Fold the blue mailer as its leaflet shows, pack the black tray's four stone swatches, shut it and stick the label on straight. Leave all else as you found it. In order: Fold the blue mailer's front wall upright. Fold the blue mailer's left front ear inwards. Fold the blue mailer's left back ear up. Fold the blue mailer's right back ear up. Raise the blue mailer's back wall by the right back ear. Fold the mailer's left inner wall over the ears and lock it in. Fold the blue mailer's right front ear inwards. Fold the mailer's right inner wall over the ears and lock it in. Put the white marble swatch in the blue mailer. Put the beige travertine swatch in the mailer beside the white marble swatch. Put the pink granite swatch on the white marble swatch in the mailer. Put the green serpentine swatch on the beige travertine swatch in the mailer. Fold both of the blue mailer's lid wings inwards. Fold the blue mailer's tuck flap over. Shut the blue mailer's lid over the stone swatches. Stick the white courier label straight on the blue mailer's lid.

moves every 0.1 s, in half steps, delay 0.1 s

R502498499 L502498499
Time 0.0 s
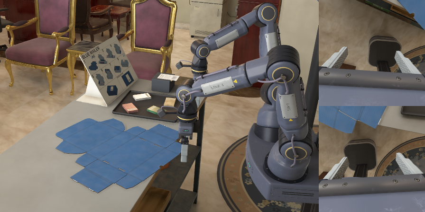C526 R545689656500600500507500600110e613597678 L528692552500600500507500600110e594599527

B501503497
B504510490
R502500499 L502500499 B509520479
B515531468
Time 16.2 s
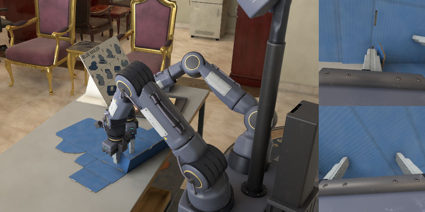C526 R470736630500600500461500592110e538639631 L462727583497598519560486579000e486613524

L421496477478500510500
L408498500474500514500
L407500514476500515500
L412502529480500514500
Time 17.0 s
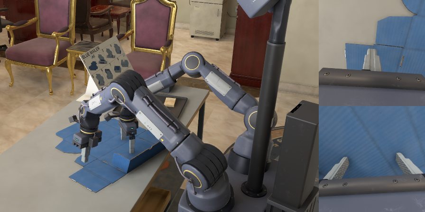C526 R470736630499600500461500592110e538639631 L429728587483598494560515579000e480625538

L467540519496500506500
L488538508
L497522503
L504510505
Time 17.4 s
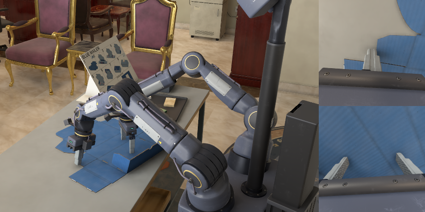C526 R470736630500600500461500592110e538639631 L422735590480598491560519578000e477635545

L508502507
L511502510
L512500512
L512494512
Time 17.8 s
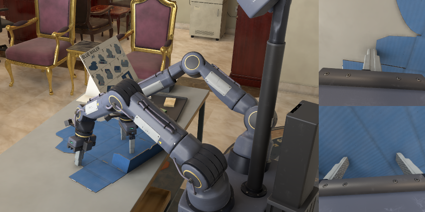C526 R470736630500600500461500592110e538639631 L422736591480597491559520578000e477636546

L511486510
L509478509
L504468505
L509462509501500497500
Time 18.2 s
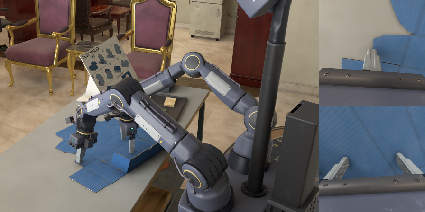C526 R470736630499600500461500592110e538639631 L424733593480598492560519578000e478635546

L512460512506500495500
L515458517515500489500
L519460522523500483500
L526466532526500479500
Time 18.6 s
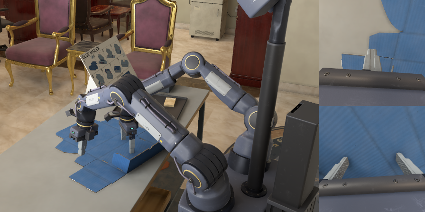C526 R470736630499600500461500592110e538639631 L426725596485599498560510579000e479631543

L534476540526500479500
L539490546521500484500
L540502548518500487500
L538512549511500491500
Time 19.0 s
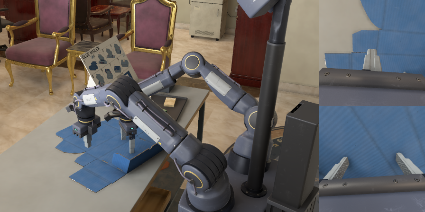C526 R470736630500600500461500592110e538639631 L432721604498599515560489579000e476630538

L536520545508500494500
L534528541
L531532534
L523536527
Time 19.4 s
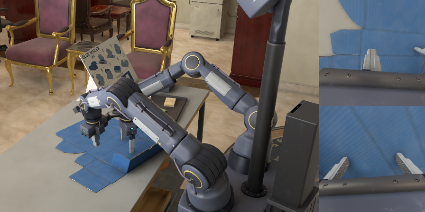C526 R470736630499600500461500592110e538639631 L439726613502598520560483578000e476633541

L515536519
L510532513
L508524507
L503514503
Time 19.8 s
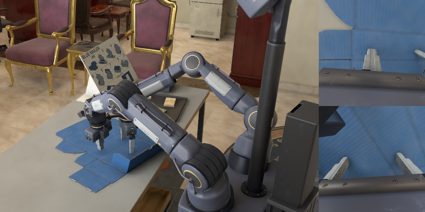C526 R470736630499600500461500592110e538639631 L442733617502598520560483578000e477637546

L502504499
hold
hold
L477488469492500506500
L454478438482500513500
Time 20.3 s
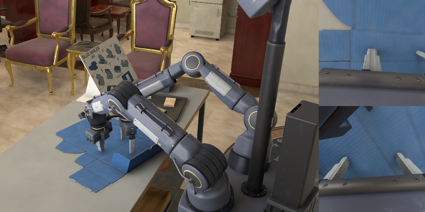C526 R470736630499600500461500592110e538639631 L442734617502598520560483578000e476638546

L440478422477500517500
L439488420475500518500e501490488
L438496418475500518500
L440502422477500517500
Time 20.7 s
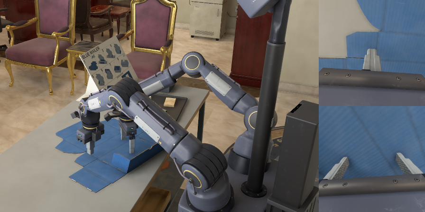C526 R470736630499600500461500592110e538639631 L431731603491599506561501579000e477634544

L455516439481500515500
L471528461485500511500
L487526482
L495516494
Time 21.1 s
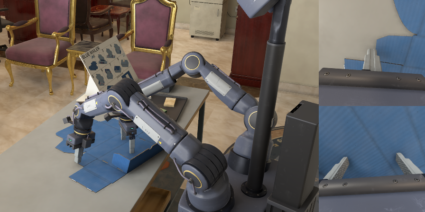C526 R470736630499600500461500592110e539639631 L422734590481598492560518578000e477635544

L502508499
L502506499
hold
hold
L506500504
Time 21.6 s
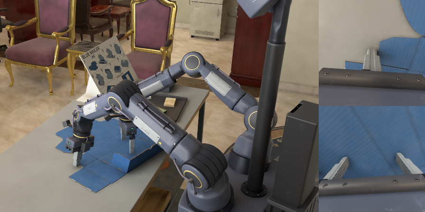C526 R470736630499600500461500592110e538639631 L421736590481598491560519578000e476637545

L509500509
L513500514
L512498512
L509492509
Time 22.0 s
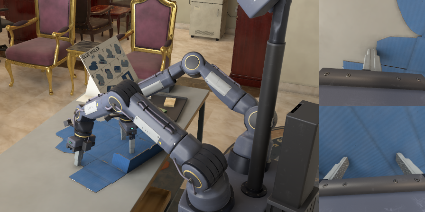C526 R470736630500600500461500592110e538639631 L422736591480598491560519578000e477637546

L508484507
L509474509
L511466510
L514462516505500497500
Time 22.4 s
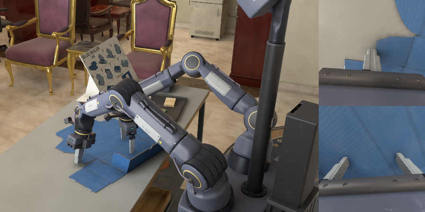C526 R470736630500600500461500592110e538639631 L422734591480598490560520578000e478636546

L518460520508500494500
L523458527517500488500
L528460531525502482500
L534466541529502478500
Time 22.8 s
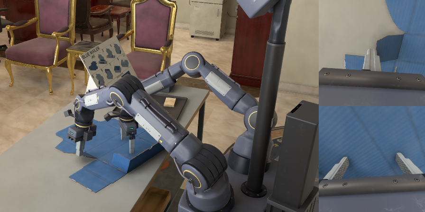C526 R470736630500600500461500592110e538639631 L424725594485599497560512579000e479632543

L540478550528500479500
L546494556524500480500
L546510556519500485500
L540514548513500490500
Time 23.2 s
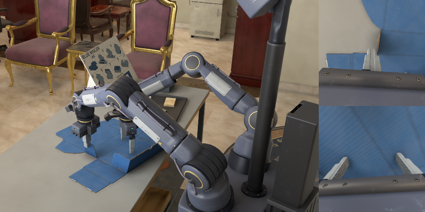C526 R470736630499600500461500592110e539639631 L432721604498599514561489579000e476631538

L538518544508500494500
L534526541505500497500
L530532537
L524538529
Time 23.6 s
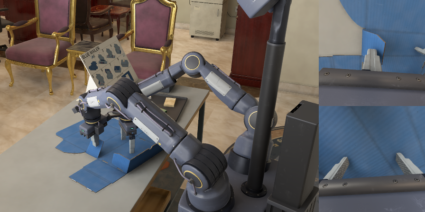C526 R470736630499600500461500592110e539639631 L439726613502598520560483578000e476633541

L515538519
L509532511
L507524506
L503512503
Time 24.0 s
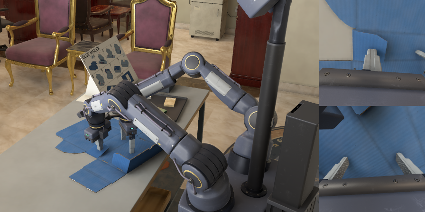C526 R470736630499600500461500592110e539639631 L442733617502598520560483578000e476638546

hold
hold
hold
hold
hold
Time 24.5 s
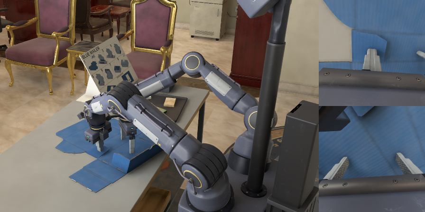C526 R470736630499600500461500592110e539639631 L442734617502598520560483578000e476638546

L503500501
hold
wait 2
R505498497
R507482501500502500460
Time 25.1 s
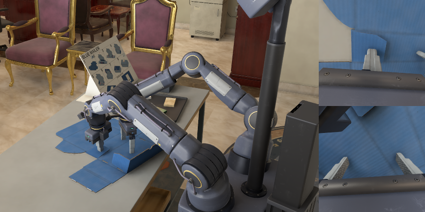C526 R470736630500600500461500592110e539639631 L442734617502598520560483578000e476638547

R514472520501514502460
R520472544499530503460 L502498499500500500540
R525478559500538504500 L502500499500500500540
R526484561502540504500 L509498496500500500540
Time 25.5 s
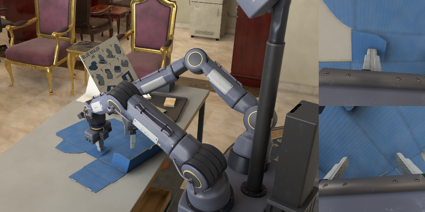C526 R472732636499600500474500596106e542636632 L442734617502598520560483578000e476638546

R524486557503540503460 L537492485495500503540
R524490557505540502460 L569488473488500503540
R524492557508540503460 L594484470482502504540
R522494558510540502460e510496508 L600488468478502501540
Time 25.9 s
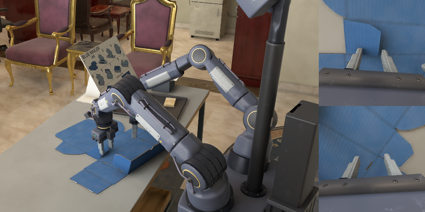C526 R477729648497600503502497600048e546632635 L451732614501599515560488579051e480633546

R522496558512538501460 L595502472478500501540
R522498558512538501500 L586516476480500500538e533486524
R521500556512538501500 L554524484
R521498556512540501500 L523522494
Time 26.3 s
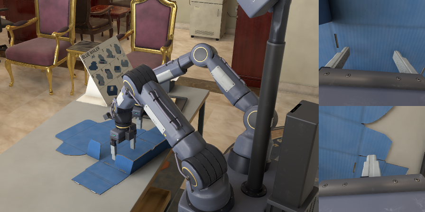C526 R481729660498599511529490595000e548631636 L470734609500600501561500579108e489625550

R521498556511538499500 L503518497
R521502554511536499500 L502514499
R518524544509530500500 L501514497
R513542534509524500500 L501516497
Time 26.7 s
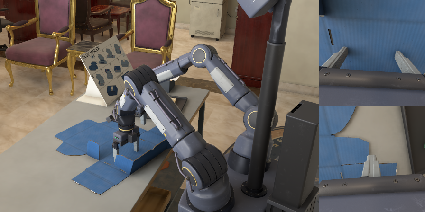C526 R486729672502598519553483583000e548631636 L470736608500600500561500579110e489626552

R506538517 L501518497
R499522503
R495508494
R492502488500500500500
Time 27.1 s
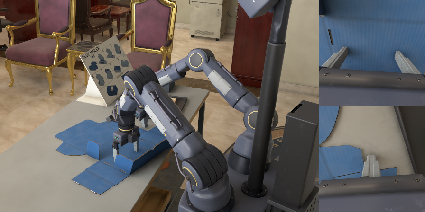C526 R486736675503598522560481578000e545636636 L470736608500600500561500579110e489626552

R491500484
R491500484
R493494490
R497484493
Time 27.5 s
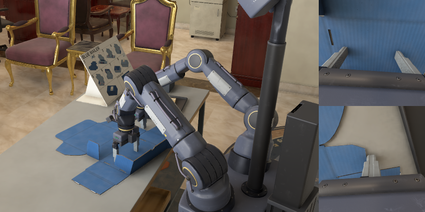C526 R485736673503598522560481578000e544636636 L470736608500600500561500579110e489626552

R498474496
R495466494 L501518497500500500500
R493462490497500503500
R489458485494500505500
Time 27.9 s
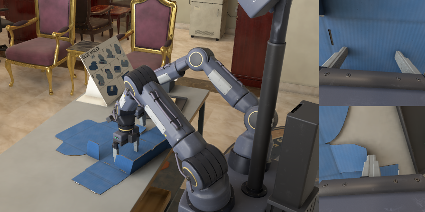C526 R485732672504598522560481578000e544634635 L470736608500600500561500579110e489626552

R484458479483500512500
R479460472475500518500
R472466462473500523500
R464476455475500522500
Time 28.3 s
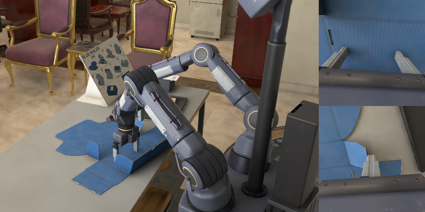C526 R481723668495599509561496579000e549630636 L470736609500600500561500579110e489626552

R459492449478500519500
R461506448482500513500
R463514449487500510500
R465520452492500506500
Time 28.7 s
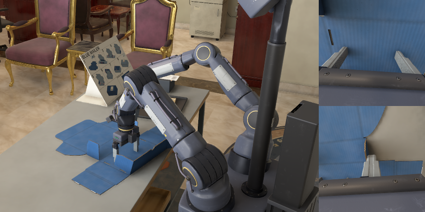C526 R474721659484599497560512579000e551631639 L470736609500600500561500579110e489626552

R469526457495500504500
R472532462
R480536472
R486538478
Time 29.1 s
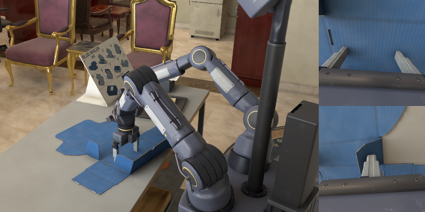C526 R467728650481598492560518578000e547634637 L470736609500600500561500579110e489626552

R492532488
R495526494
hold
hold
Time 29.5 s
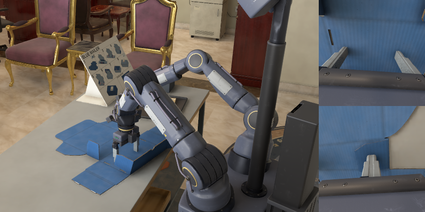C526 R466733648481598492560518578000e543638637 L470736609500600500561500579110e489626552

R502500499
hold
R502494499502500499500
R500454500508498498500
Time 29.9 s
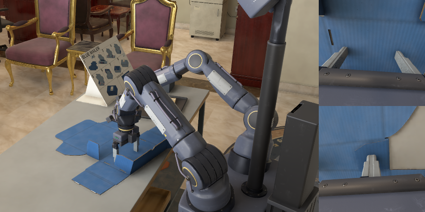C526 R466734647481598493560518578000e543638637 L470736609500600500561500579110e489626552

R502414504514496498540
R505400515521496497500
R512420530520498495500
R514462544518500496500e509486496
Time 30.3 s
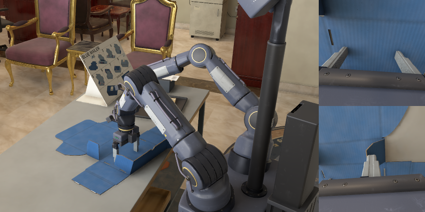C526 R466718650483598503558508581000e546630632 L470736609500600500561500579110e489626552

R512502550514500498500
R506540537
R496554520
R493554510
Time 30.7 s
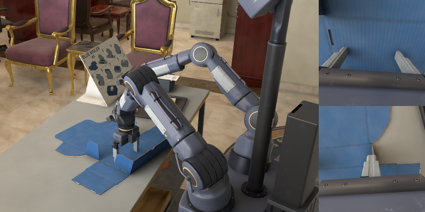C526 R468717658484598511558501581002e547629632 L470736609499600500561500579110e489627552

R494548505500500500497
R490540498498498501496
R487528491497498503496
hold
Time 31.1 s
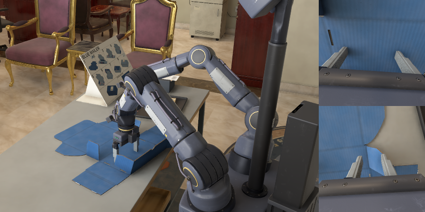C526 R469721660486598513559497581042e545631632 L470736608500600500561500580110e489627552

R490524483495498503496
R490522483494498505496
R490520483
R499502498497500503496
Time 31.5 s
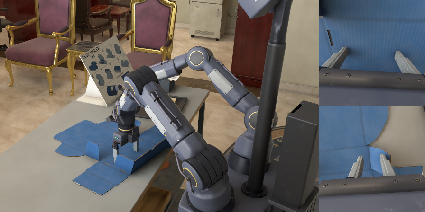C526 R467724659486598513558498581038e544633632 L470736608500600500560500580110e489627552

R501496497498500501496
R501498497498500501500
hold
R500498500500500500496
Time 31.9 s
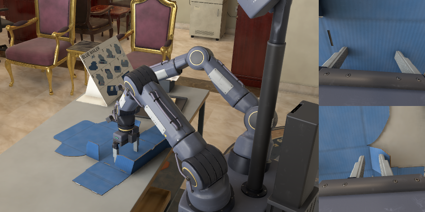C526 R467724658485598511558500581032e544633633 L470736608500600500560500580110e489626552

R500498500500500500500
R502498499500500500496
R502500499
R502500499500500500496
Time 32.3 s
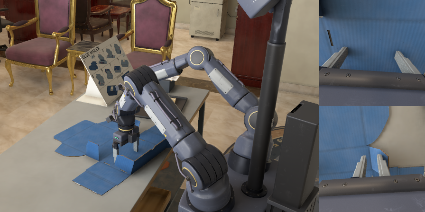C526 R467724658485598511558500581024e544632633 L470736608500600500560500580110e489626552

hold
R500498500500500500496
hold
R499500498500500500496
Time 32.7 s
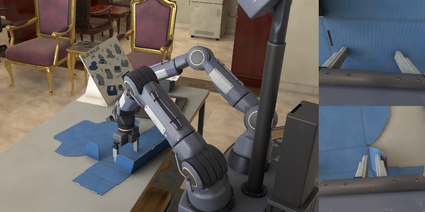C526 R467724659485598511558500581016e544632633 L470736608500600500560500580110e489626552

hold
R502500499500500500497
hold
R502498499500500500497
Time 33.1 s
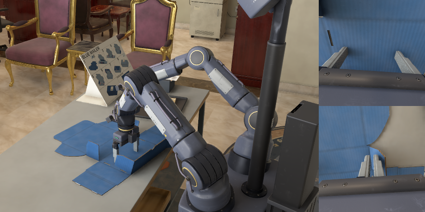C526 R467724658485598511558500581008e544633633 L470736608500600500560500580110e489626552

hold
R501498497501500502500
R505496496502500504500
R508490494504500505500
